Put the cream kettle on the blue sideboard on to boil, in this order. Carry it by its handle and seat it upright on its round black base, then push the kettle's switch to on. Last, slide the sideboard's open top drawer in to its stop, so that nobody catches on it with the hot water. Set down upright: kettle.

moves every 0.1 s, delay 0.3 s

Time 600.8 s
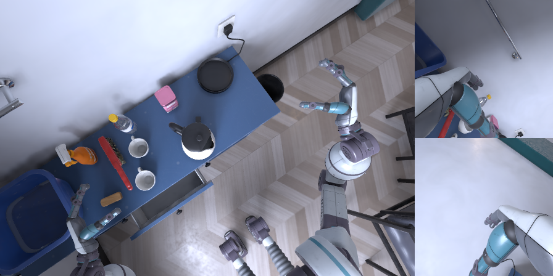C582 R585669319410499544543477587119t521486652i530630654m506630655e653782236 L407693225555505583584497445119t521513652i530370654m506370654e435782103

hold
R500498500 L500498500
R500494499e496496501 L500493500e497491493
R501487499e493491501 L500487499e496482489
R501481499e492485500 L500481498e496476488
R501477499e494480501 L501478499e496473490
R500474500500500500500e495477504 L500473500e494470491
R500472500e495476505 L500472500e494470493
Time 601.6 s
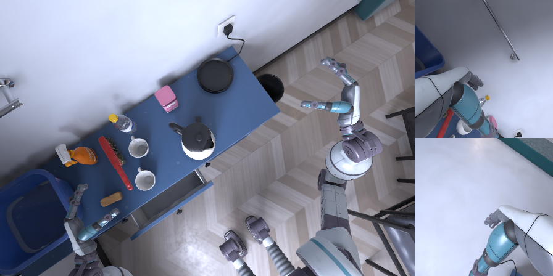C582 R585664318410499544543477587119t521486652i530630654m506630655e651778236 L407688225555505583584498445119t521513652i530370654m506370654e434776100

R500474500e495477504 L500474500e496472495
R500476500e495479502 L500477500e498474495
R500478500e496480500 L500478500501500501500e499476495
R500478500e496480500 L500477500e499476496
R500477500e496479501 L500476500e498475497
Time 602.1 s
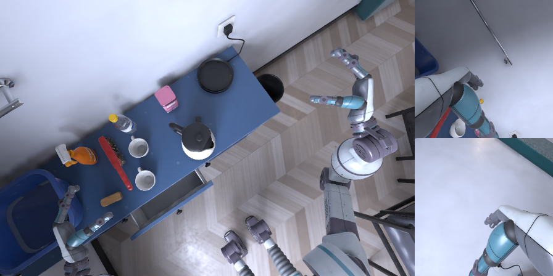C582 R585650318410499544543477587119t521486652i530630654m506630655e648766238 L408675225555505583584497445119t521513652i530370654m506370654e431761097

R500476500e495479501 L500476500e498475497
R500476500e495479500 L500477500e498475497
R500477500e495479499 L500478500e499475496
R500476500501500500500e495478500 L500476500e498474496
R500477500e495479500 L500477500e499474497
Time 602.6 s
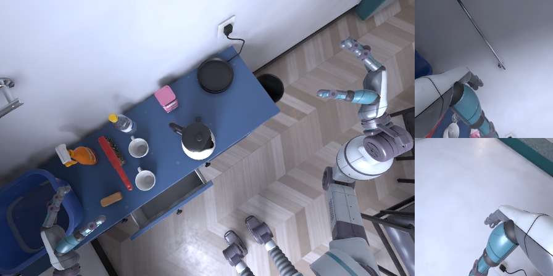C582 R585638318410498544543477587119t521486652i530630654m506630655e646754239 L408662225555505583583499445119t521513652i530370654m506370654e431748095

R500479500e495480499 L500479500e500476497
R500479500e494480498 L500480500e501476496
R500478500e493478499 L500477500e500474496
R500478500e493479498 L500478500e500474496
R500482500499500500500e493481496 L500482500e502476494
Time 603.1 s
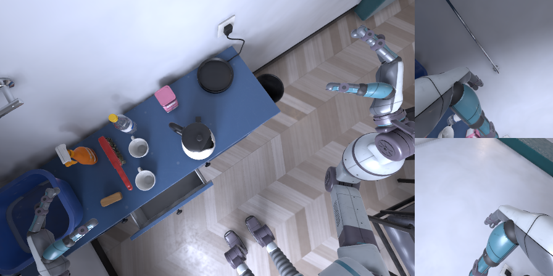C582 R585626318410498544543476587119t521486652i530630654m506630655e643744239 L408651225555505583583499445119t521513652i530370654m506370654e430735094

R500486501e492484492 L499487500e505478493
R499492501e493489491 L499493500499500499500e504483493
R499499501e495496494 L499500501e502491494
hold
R500500501
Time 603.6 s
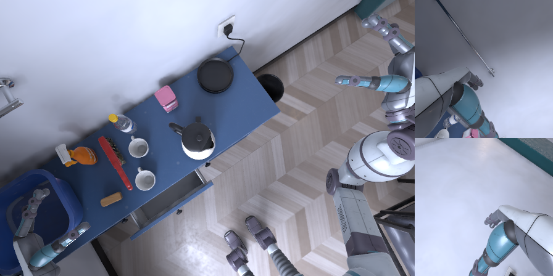C582 R585618318410498544543477587119t521486652i530630654m506630655e639735236 L407642225555505583583498445119t521513652i530370654m506370654e432723091

hold
hold
hold
Rt522511503i501509497m500504500
Rt559547496i503525488m500520496
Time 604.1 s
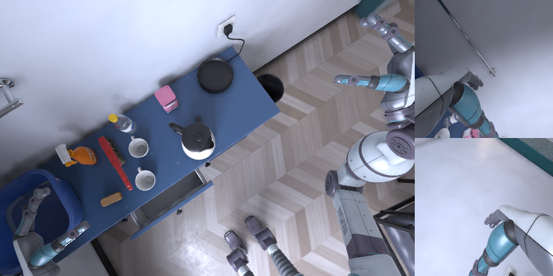C582 R585619319410498544543477587119t521486652i530630654m506630655e639735235 L407643225555505583583497445119t521513652i530370654m506370654e432723090

Rt574584475i505535478m500538488
Rt549608450i507540469m501548477
Rt498601443i505525478
R500500500t474565461i503511488m501520485
Rt480525487i500500499m500507493 L500500500
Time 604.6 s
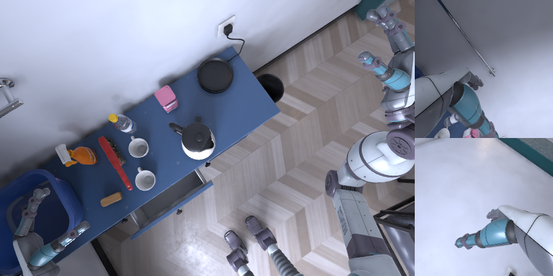C582 R585619319410498544543477587083t600562631i535665633m506668644e639735235 L407643225555505583583497445119t521513652i530370654m506370654e432723090

Rt491506499i499490508m500498501
Rt501498502i498466515m500475515
Rt502497503i497443509m500444518
Rt503497503i497440495m500431506
Rt503496503m500446493
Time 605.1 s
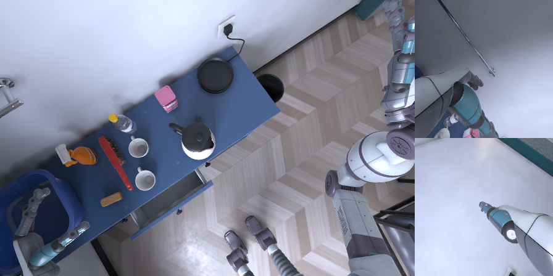C582 R585619319410498544543477587026t579624594i536661636m507679635e639735235 L407643225555505583583497445119t521513652i530370654m506370654e432723090

Rt503497501m500472490
Rt502497501i500496497
hold
R499501500
R491506501502498500500
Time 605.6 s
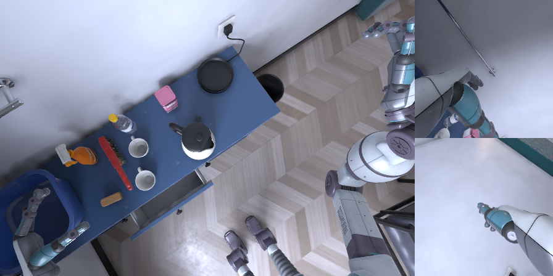C582 R585619319410498544543477587000t582619598i533601631m507605637e639735235 L407643225555505583583497445119t521513652i530370654m506370654e432723090

R481512502504494499500
R468521504506490499500
R460526504508487499500
R455530504508486499500
R453531504508485499500
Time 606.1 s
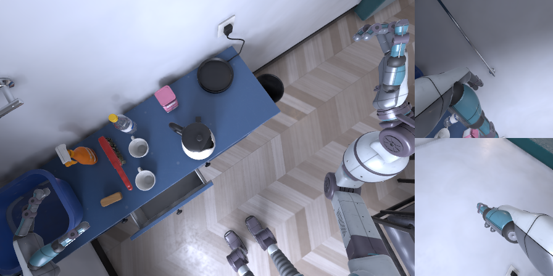C582 R577623319407498537536472589000t583618598i533601630m507605637e638738232 L407643225555505583583497445119t521513652i530370654m506370654e432723090

R452531504508483499500
R452531505507483498500
R452531505505483497500e518487509
R451531504504482497500e511485514
R451531503503482496500e501486518
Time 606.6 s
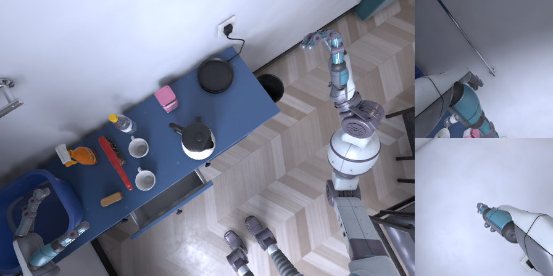C582 R553639320401498510510459591000t583618598i533601630m507605637e643739228 L407643225555505583583497445119t521513652i530370654m506370654e432723090

R452532503501482495500e488490519
R452532502499481494500e476493520
R452532501498481493500e470493520
R453533500497482493500
R454534499495482493500
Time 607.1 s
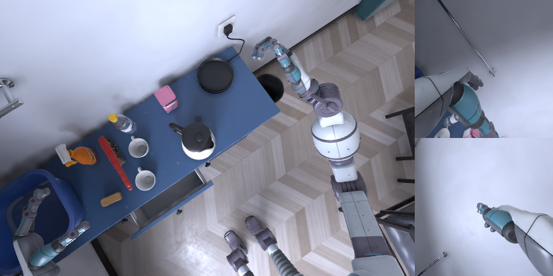C582 R528655320402505478478456587000t583618598i533601630m507605637e641734236 L407643225555505583583497445119t521513652i530370654m506370654e432723090

R454535499494482492500
R455535499494482492500
R456537498493483493500
R456539497492483493500
R456540496492484493500
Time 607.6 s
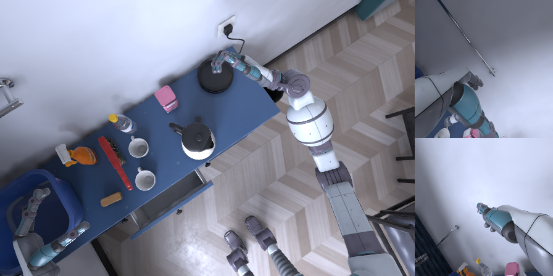C582 R505673318416513447446468578000t583618598i533601630m507605637e623730246 L407643225555505583583497445119t521513652i530370654m506370654e432723090

R457539495492484494500
R458541494492484494500
R458541493492484494500
R459543492493484495500
R460543490493484495500
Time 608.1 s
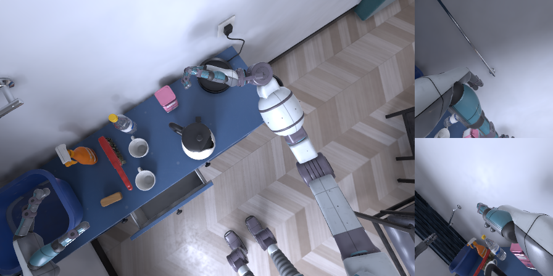C582 R485692315435511425424483563000t583618598i533601630m507605637e606725251 L407643225555505583583497445119t521513652i530370654m506370654e432723090

R463541487493485496500
R468538484494486496500
R478531482496489497500
R488520483498492498500
R496511489500495498500
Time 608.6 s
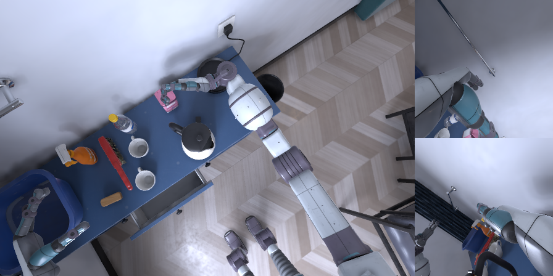C582 R465715308462501408408498538000t583618598i533601630m507605637e574710256 L407643225555505583583497445119t521513652i530370654m506370654e432723090

hold
hold
R500500501
hold
hold
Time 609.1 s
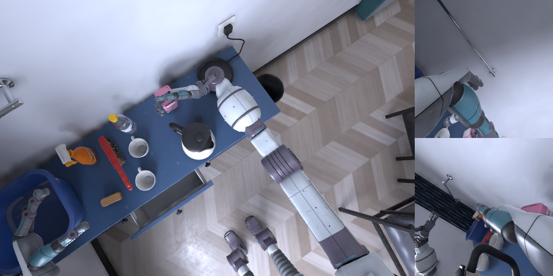C582 R462720303470500405405500530000t583618598i533601630m507605637e567706256 L407643225555505583583497445119t521513652i530370654m506370654e432723090

hold
R500500501
hold
hold
hold
R501502492
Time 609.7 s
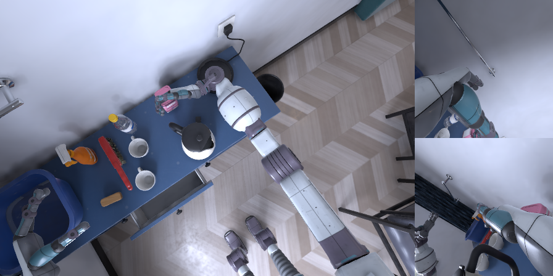C582 R462720303469501405405500531000t583618598i533601630m507605637e567706256 L407643225555505583583497445119t521513652i530370654m506370654e432723090

R502503484
R503506475
R502505471e524535483
R502508468e523533482
R502508471
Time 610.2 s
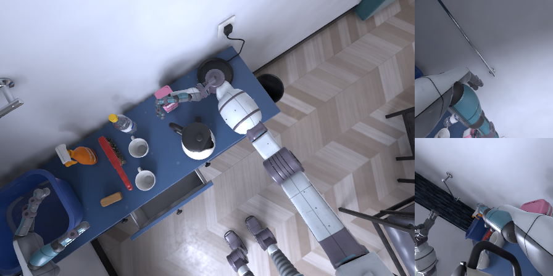C582 R462721298469501405405500531000t583618598i533601630m507605637e572714253 L407643225555505583583497445119t521513652i530370654m506370654e432723090

R502508477
R502509481
R501511485
R501510489
R500507494
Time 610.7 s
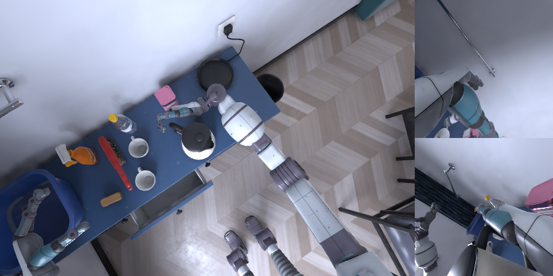C582 R463725284469501405405500531000t583618598i533601630m507605637e581727245 L407643225555505583583498445119t521513652i530370654m506370654e432723090

R500502498
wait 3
Ri500494498m500493497
Ri499484492m500482491
Ri499484491m500483491
Ri499486490m500484489
